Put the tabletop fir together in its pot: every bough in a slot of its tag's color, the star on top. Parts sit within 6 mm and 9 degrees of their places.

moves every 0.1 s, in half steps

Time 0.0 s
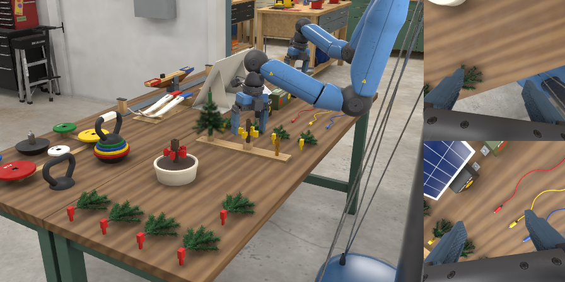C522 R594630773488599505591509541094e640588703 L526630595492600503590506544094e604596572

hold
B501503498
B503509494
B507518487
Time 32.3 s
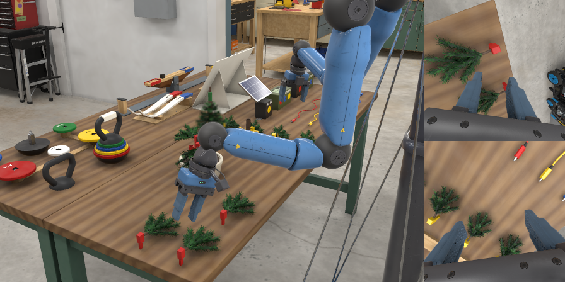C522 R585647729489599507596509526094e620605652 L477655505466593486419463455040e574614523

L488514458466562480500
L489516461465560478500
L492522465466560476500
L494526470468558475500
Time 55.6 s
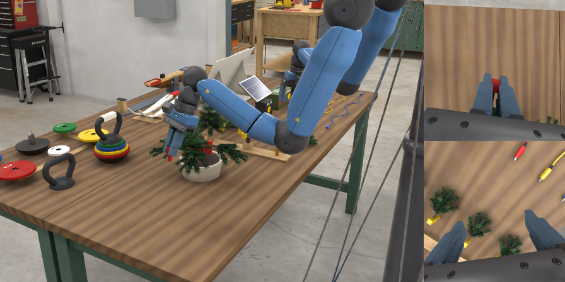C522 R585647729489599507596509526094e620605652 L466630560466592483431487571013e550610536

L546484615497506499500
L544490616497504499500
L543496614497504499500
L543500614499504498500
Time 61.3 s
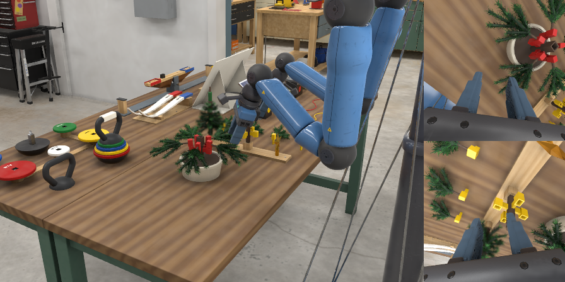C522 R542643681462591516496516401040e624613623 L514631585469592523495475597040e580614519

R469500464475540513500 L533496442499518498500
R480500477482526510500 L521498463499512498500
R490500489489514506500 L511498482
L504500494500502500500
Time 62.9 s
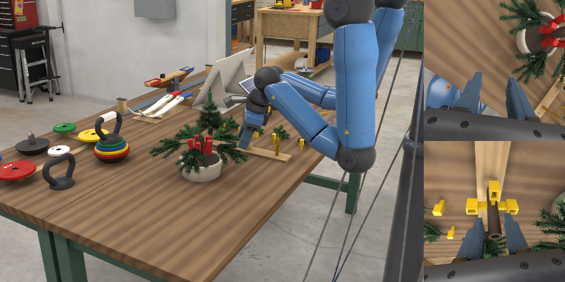C522 R531655677458590512472500404026e621613624 L520631575473593525504475597040e588613513

hold
hold
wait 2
R502496499
R502490499
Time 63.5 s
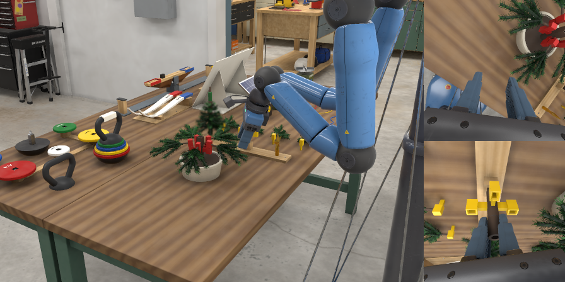C522 R531655677458590512472500404018e621613624 L520631575473593525504475597040e588613513

R500468500
R498442501
R492416496504500499500
R484400491505500496500
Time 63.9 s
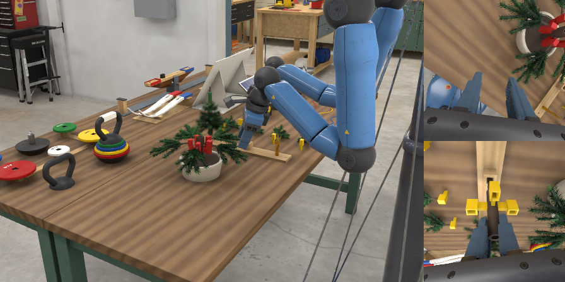C522 R531643677458590514472501404018e619612625 L520631575473593525504475597040e588613513

R470392481507500496500
R458394470508500497500
R446406453506500498500
R436420442
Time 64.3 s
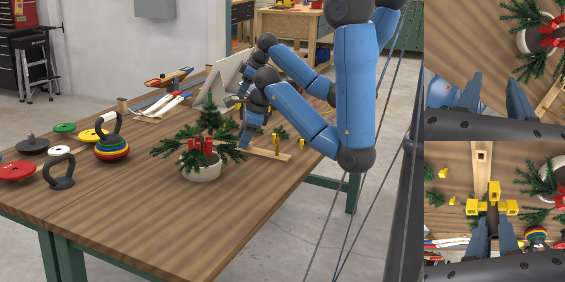C522 R522620670460590518471507404018e606609628 L520631575473593525504475597040e588613513

R427442428499500503500
R423466416497498503500
R420488409495496504500
R420502407493496504500
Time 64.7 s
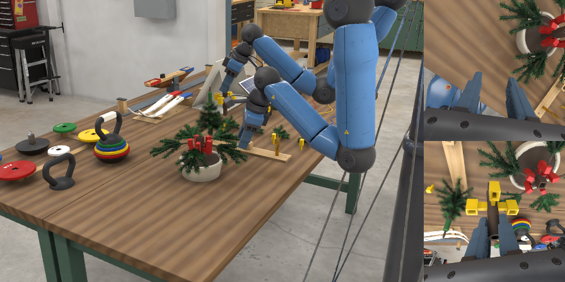C522 R505611652459590516472505404018e593604625 L520631575473593525504475597040e588613513

R422510406494498502500
R423514410494498502500
R430514420
R444514435496498501500
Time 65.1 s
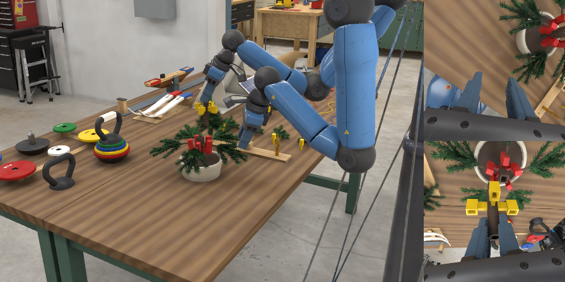C522 R488614632458590513474501404018e584599618 L519631575473593525504475597040e588613513

R470520462
R492526488
R501518502
hold
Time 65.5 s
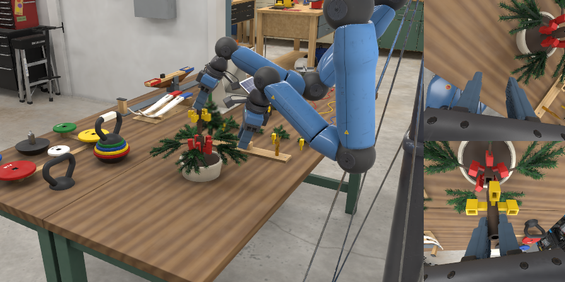C522 R484619627457590511474500403018e582598617 L519631575473593525504475597040e588613513

hold
hold
hold
R502502499
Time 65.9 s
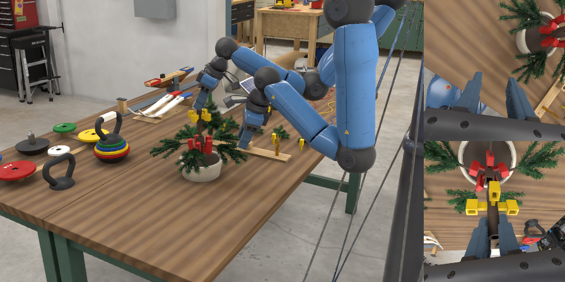C522 R484619627457590511474500403018e582598617 L520631575473593525504475597040e588613513

R503506501
R503510501
R503510501
R502510499
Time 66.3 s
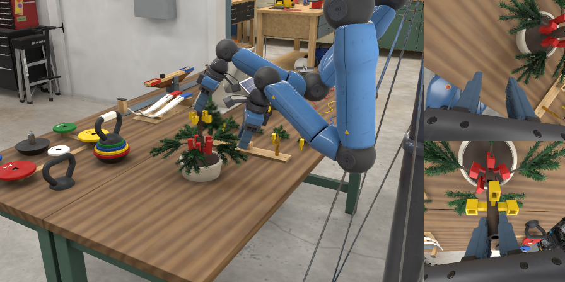C522 R484621627457590511474500403018e583598617 L520631575473593525504475597040e588613513

R500510500
R499510498
R500510500
R502510499
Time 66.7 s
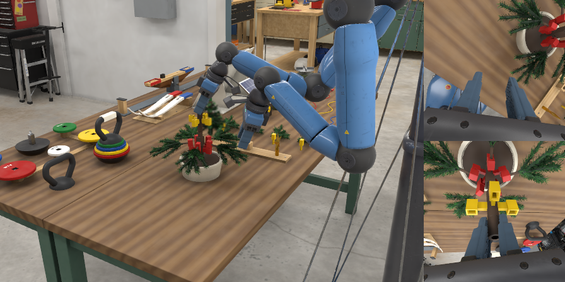C522 R484623627457590511474500403018e584599617 L520631575473593525504475597040e588613513

R500510500
R500510500
R500510500
R500510500
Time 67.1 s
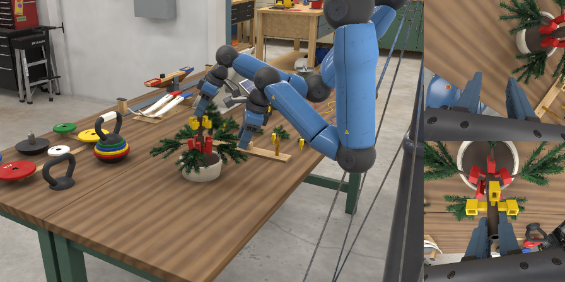C522 R484626627457590511474500403018e585599617 L520631575473593525504475597040e588613513

R500510500
R500510500
R500510500
R500508500
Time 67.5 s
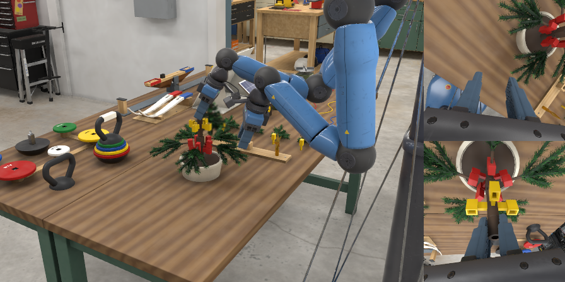C522 R484628627457590511474500403018e585600617 L520631575473593525504475597040e588613513

hold
hold
R500502500502500499522
hold
hold
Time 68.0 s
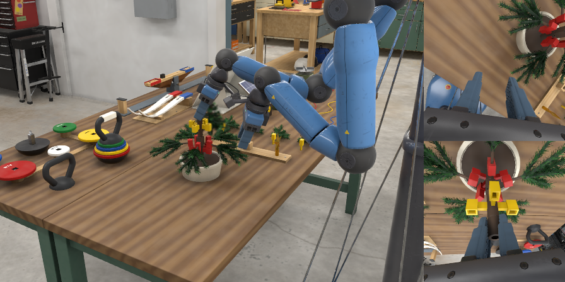C522 R484628627458590512474501403018e585600616 L520631575473593525504475597040e588613513

hold
R501502502
hold
R508486497
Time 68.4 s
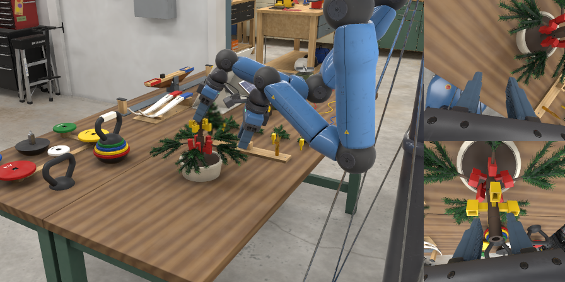C522 R484629628458590512474501403040e585600616 L519631575473593525504475597040e588613513

R517462494
R537460502505492496500
R563478517514476493500
R584502535520466491500
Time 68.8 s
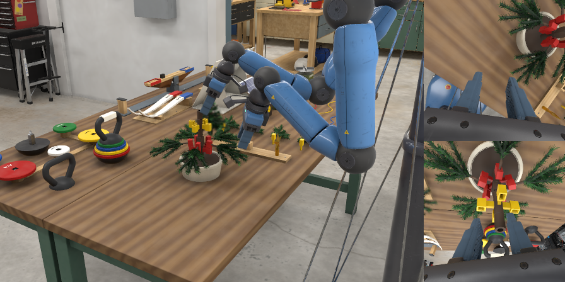C522 R493622628459590513483506402040e589602617 L519631575473593525504475597040e588613513

R600522551522464490500
R606536557521464488500
R608540556519468487500
R606542557519470487500
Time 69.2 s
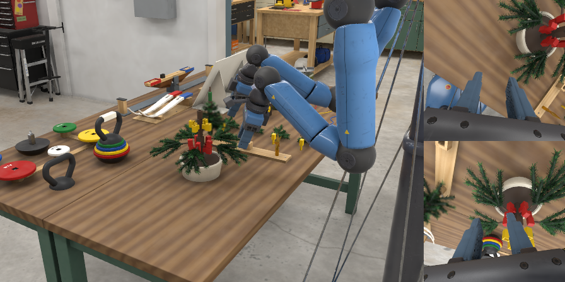C522 R516628640462591516510522403040e608610618 L520631576473593525504475597040e588613513

R606544557518470485500
R606544557519472483500
R606544557519474481500
R606546557518474477500
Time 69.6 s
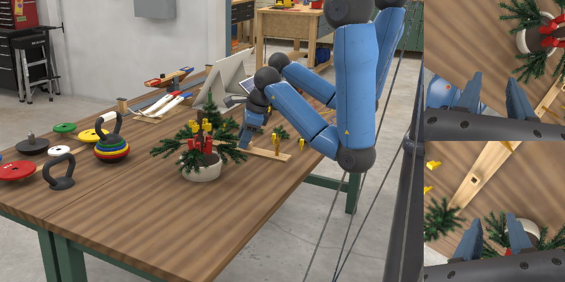C522 R539638653469593522534532412040e627614616 L520631575473593525504475597040e588613513

R607548559517474475500
R607548559516474473500
R608548556515474470500
R608552556513474464500
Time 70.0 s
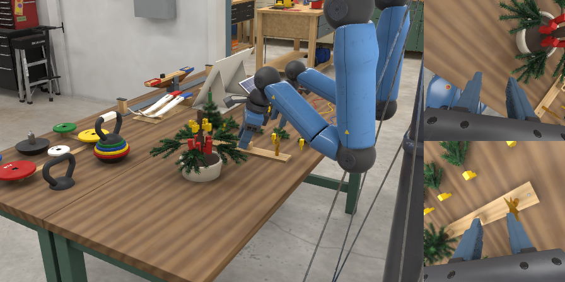C522 R563649666483595528558532425040e640614611 L520631575473593525504475597040e588613513

R605556555509472459500
R598558551504472456500
R586558542500474456500
R563548531498478463500
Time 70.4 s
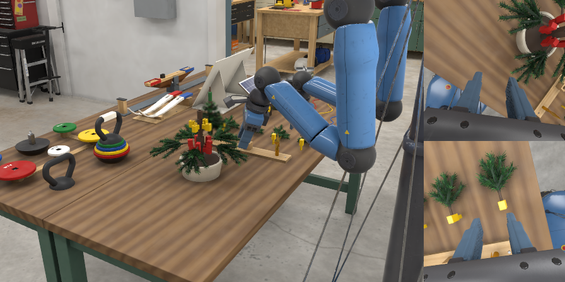C522 R583660676504595530578516439040e642614608 L520631575473593525504475597040e588613513

R536536519499484473500
R518522509499490484500
hold
hold
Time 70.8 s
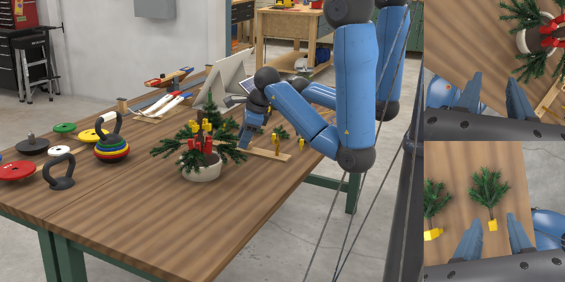C522 R590667679517594529586500448040e640614609 L520631575473593525504475597040e588613513

hold
R494520502502502499500
R489540504502502499485
R491544503
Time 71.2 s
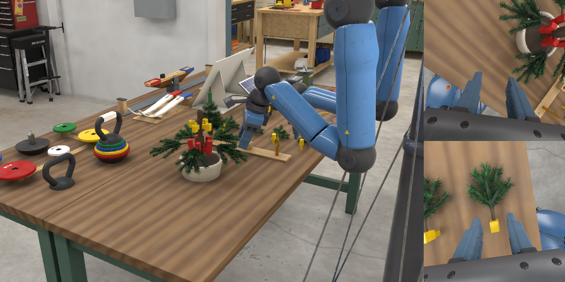C522 R589673680518594530585500448040e639614610 L520631575473593525504475597040e588613513

R496538501500500500460
R499522498
hold
hold
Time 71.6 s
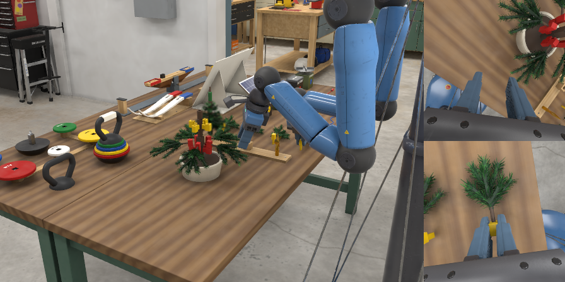C522 R589677679518594530585500447013e639614610 L520631575473593525504475597040e588613513

hold
R500498500
R500492500500502500500
R500470500498508501500
R497448497499518504500
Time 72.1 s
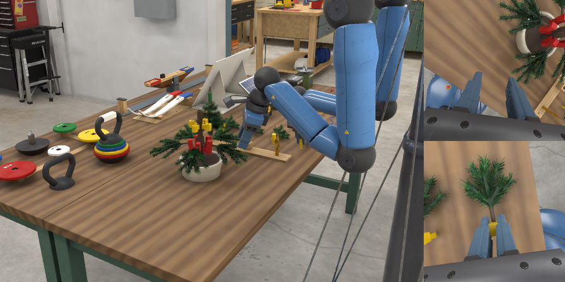C522 R589675679518594529584500446013e638614611 L520631575473593525504475597040e588613513

R485436486502538512500
R471432476503558520500
R457432468503568527500
R448438461502568531500
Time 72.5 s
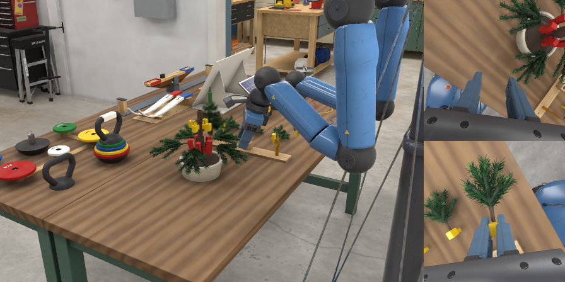C522 R583659675515596524555512417013e637614612 L520631575473593525504475597040e588613513

R442442454499566534500
R439444451496566537500
R435448446491566537500
R432452443485566537500
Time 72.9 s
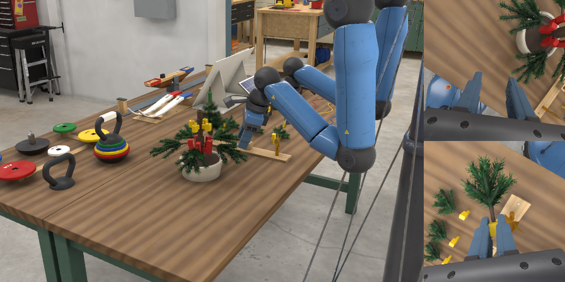C522 R569647664499598518503518402013e635614614 L520631575473593525504475597040e588613513

R427454442479566537500
R425454441475564532500
R424456439469562527500
R422458438463562523500
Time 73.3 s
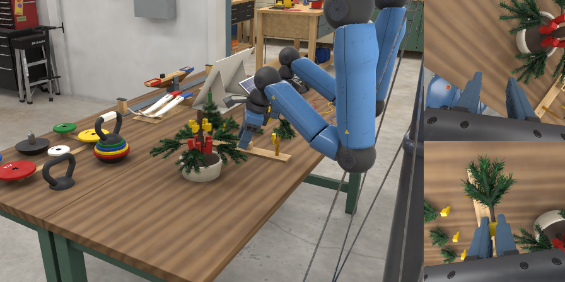C522 R553636650481598505453495412013e629614616 L520631575473593525504475597040e588613513

R417458435458562519500
R414460434456562513500
R410462435453562505500
R404462436453560497500
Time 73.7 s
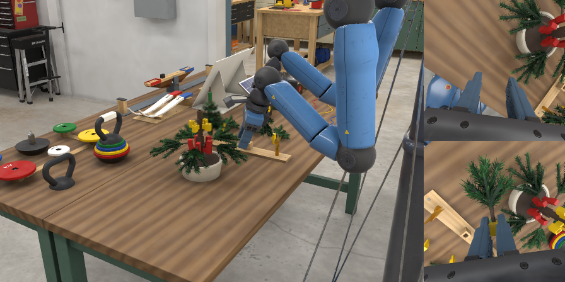C522 R535628636469594485420466450013e617613620 L520631575473593525504475597040e588613513

R398464437454558490500
R393466441456556483500
R389470447461554478500
R387474454466552474500
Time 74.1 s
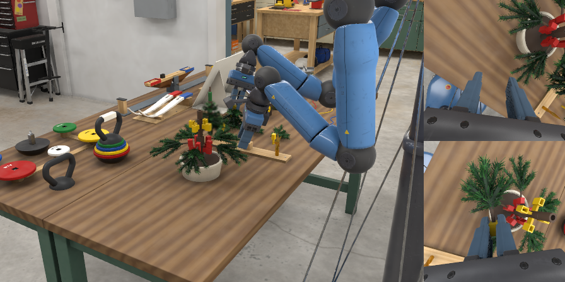C522 R512620623471591469405470500013e596605624 L520631575473593525504475597040e588613513

R386480463474550469500
R385486474484548465500
R396496487493546468500
R413508500502544476500
